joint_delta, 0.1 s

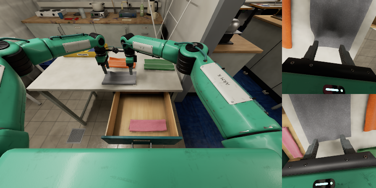R joints 93 -5 -101 47 -79 85 -39, 715 73 934, -3 -1 -100, 100 -1 -3, 60. L joints 99 33 -110 69 104 -80 -57, 725 263 934, -3 -1 -100, -100 1 3, 58. Torso joints 602. Base. Head 0 52. Camera 132 2 1386, 62 0 -79, 0 -100 0

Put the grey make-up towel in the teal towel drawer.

R486506495514494482503500 L488499490503494517503500 B500500500 E500500
